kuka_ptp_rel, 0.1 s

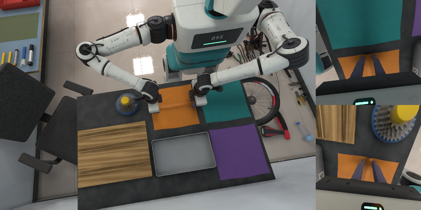R joints 96 79 -106 134 -96 81 -35, 313 -303 14, 0 3 -100, -100 0 0, 31. L joints 115 -9 -118 101 -68 55 7, 315 -87 14, 0 -3 -100, 100 -2 0, 31. Torso joints 370. Base. Camera 604 -306 939, -32 2 -95, 15 99 -3

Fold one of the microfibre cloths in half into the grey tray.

R: PTP_REL {A1 -0.03, A2 0.35, A3 0.05, A4 -0.02, A5 0.21, A6 -0.25, A7 -0.40}
R: GRIP(24.8)
L: PTP_REL {A1 0.03, A2 -0.04, A3 0.01, A4 0.01, A5 0.01, A6 0.02, A7 0.06}
L: GRIP(24.8)
